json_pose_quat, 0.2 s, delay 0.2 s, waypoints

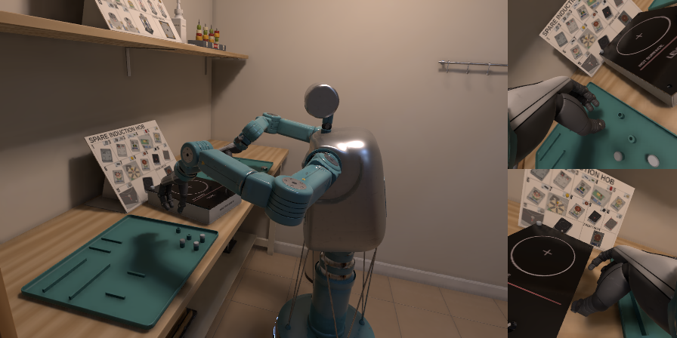R 525 62 104, 8 33 -94, 96 -29 -2, 44, tips 18 1 124, 24 84 125, 5 34 76. L 516 427 108, 0 0 -100, -97 24 -1, 28, tips 15 -25 125, 24 -68 125, 6 -69 126. Base. Camera 57 1163 529, 26 -91 -32, -95 -30 6
{"right": {"position": [0.525, 0.062, 0.104], "rotation": [0.109, -0.792, -0.585, -0.134], "gripper": 0.044, "thumb": [0.018, 0.001, 0.124], "index": [0.024, 0.084, 0.125], "middle": [0.005, 0.034, 0.076]}, "left": {"position": [0.516, 0.427, 0.108], "rotation": [0.000, -0.618, 0.786, -0.003], "gripper": 0.028, "thumb": [0.015, -0.025, 0.125], "index": [0.024, -0.068, 0.125], "middle": [0.006, -0.069, 0.126]}, "base": [0.000, 0.000, 0.000]}

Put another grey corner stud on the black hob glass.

{"right": {"position": [0.525, 0.063, 0.103], "rotation": [0.110, -0.790, -0.589, -0.134], "gripper": 0.043, "thumb": [0.018, 0.000, 0.124]}, "left": {"position": [0.477, 0.461, 0.084], "rotation": [-0.002, -0.618, 0.786, -0.001]}}
